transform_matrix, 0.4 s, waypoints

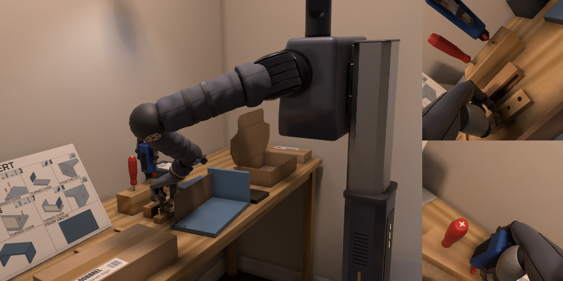R 647 98 162, 1 -1 -100, 100 3 1, 40, tips 15 17 125, 24 72 126, 6 74 125, -10 40 66, -21 39 59. L 496 191 37, -1 17 -99, -100 -4 0, 0, tips 15 -36 124, 17 -55 125, 6 -44 71, -10 -40 63, -21 -39 57. Base. Camera -384 1145 569, 56 -79 -23, -82 -57 -4
right matrix: -0.026 1.000 0.014 0.647 1.000 0.026 -0.005 0.098 -0.006 0.014 -1.000 0.162; gripper: 0.040; thumb: 0.015 0.017 0.125; index: 0.024 0.072 0.126; middle: 0.006 0.074 0.125; ring: -0.010 0.040 0.066; little: -0.021 0.039 0.059
left matrix: 0.040 -0.999 -0.007 0.496 -0.984 -0.040 0.171 0.191 -0.171 0.000 -0.985 0.037; gripper: 0.000; thumb: 0.015 -0.036 0.124; index: 0.017 -0.055 0.125; middle: 0.006 -0.044 0.071; ring: -0.010 -0.040 0.063; little: -0.021 -0.039 0.057
base: 0.000 0.000 0.000

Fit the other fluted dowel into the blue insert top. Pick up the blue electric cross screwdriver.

right matrix: -0.035 0.999 0.004 0.647 0.999 0.035 0.003 0.098 0.002 0.004 -1.000 0.162; gripper: 0.024; thumb: 0.015 0.025 0.124; index: 0.024 0.068 0.125; middle: 0.006 0.070 0.124; ring: -0.010 0.040 0.062; little: -0.020 0.039 0.056
left matrix: 0.028 -1.000 0.001 0.496 -0.986 -0.027 0.163 0.191 -0.163 -0.006 -0.987 0.036; thumb: 0.016 -0.043 0.122; index: 0.017 -0.050 0.124; middle: 0.006 -0.044 0.066; ring: -0.010 -0.041 0.059; little: -0.021 -0.040 0.054
base: 0.000 0.000 -0.001
